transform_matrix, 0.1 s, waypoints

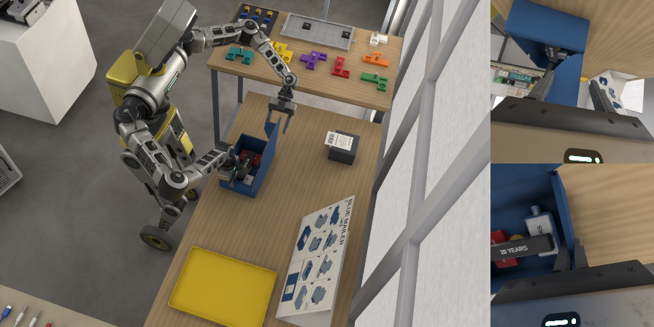R 407 -120 57, 18 -1 -98, 0 -100 1, 9. L 495 143 154, 0 -79 -61, 100 0 0, 68. Base. Camera 758 -1014 1579, -18 54 -82, 93 36 3
right matrix: 0.984 0.002 0.176 0.407 0.003 -1.000 -0.005 -0.120 0.176 0.006 -0.984 0.057; gripper: 0.009
left matrix: -0.002 1.000 0.000 0.495 0.609 0.001 -0.793 0.143 -0.793 -0.002 -0.609 0.154; gripper: 0.068
base: 0.000 0.000 0.000

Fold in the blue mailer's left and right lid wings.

right matrix: 0.985 0.012 0.174 0.407 0.012 -1.000 0.001 -0.119 0.174 0.001 -0.985 0.056; gripper: 0.007
left matrix: -0.007 1.000 0.005 0.489 0.597 0.008 -0.802 0.106 -0.802 -0.003 -0.597 0.151; gripper: 0.063
